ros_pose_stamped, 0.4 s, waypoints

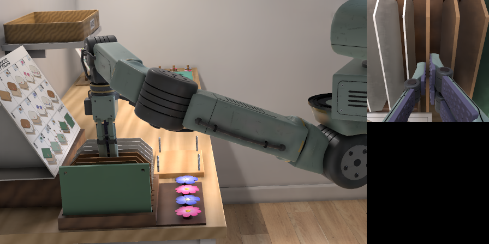R 778 -20 135, 0 0 -100, -46 89 0, 3. Base. Camera -13 1129 587, 44 -86 -27, -89 -45 -3
pose: {position: {x: 0.7777, y: -0.0202, z: 0.1353}, orientation: {x: 0.238, y: -0.971, z: -0.001, w: 0.002}}
gripper: {position: 0.0033}
base: {forward: 0.0000, left: 0.0000, turn_left: 0.000}

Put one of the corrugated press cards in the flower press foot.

pose: {position: {x: 0.7432, y: -0.0250, z: 0.2795}, orientation: {x: 0.252, y: -0.965, z: 0.001, w: -0.072}}
gripper: {position: 0.0005}
base: {forward: 0.0002, left: 0.0000, turn_left: 0.000}
